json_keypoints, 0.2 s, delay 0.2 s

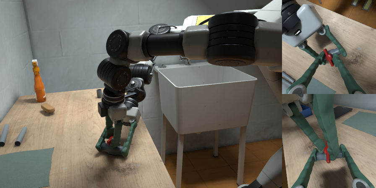R 732 -11 25, 46 69 -55, 83 -55 1, 80. L 727 -18 58, 6 -28 -96, -26 92 -28, 28. Camera 767 758 483, -17 -93 -33, -98 19 -4
{"right": {"points": [676.8, -94.4, 91.1, 690.8, 16.6, 24.8, 774.2, -38.5, 25.4]}, "left": {"points": [719.3, 14.7, 173.1, 720.8, 3.9, 51.2, 733.1, -40.8, 64.9]}}

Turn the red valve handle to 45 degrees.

{"right": {"points": [679.7, -95.9, 91.7, 692.4, 12.5, 24.6, 769.6, -33.8, 24.8]}, "left": {"points": [718.9, 14.4, 174.1, 717.4, 0.0, 53.1, 736.4, -36.0, 64.5]}}
